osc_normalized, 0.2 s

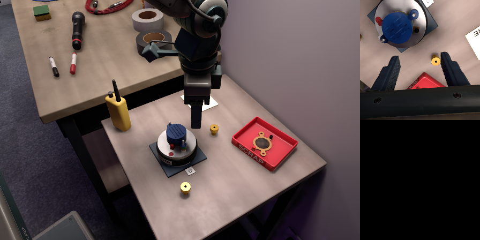R 565 -110 112, 0 0 -100, 69 72 0, 59. Base. Camera 281 -396 511, 44 53 -73, 75 -66 -2

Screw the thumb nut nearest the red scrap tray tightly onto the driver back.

[0.117, -0.018, -0.037, -0.001, 0.002, 0.599, -0.08, 0.000, 0.000, 0.000]
